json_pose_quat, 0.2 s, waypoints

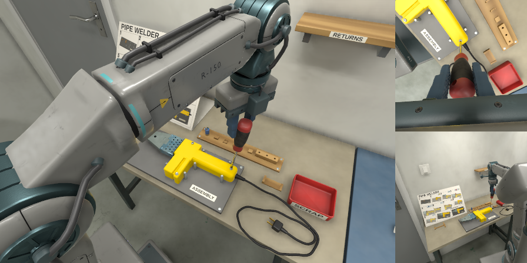R 487 -40 220, 0 0 -100, 95 -31 0, 32. Camera 192 -193 567, 49 46 -74, 67 -74 -3
{"arm": {"position": [0.487, -0.040, 0.220], "rotation": [0.000, -0.810, -0.586, -0.001], "gripper": 0.032}}

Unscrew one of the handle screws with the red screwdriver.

{"arm": {"position": [0.490, -0.039, 0.217], "rotation": [0.002, -0.621, -0.784, 0.001], "gripper": 0.023}}
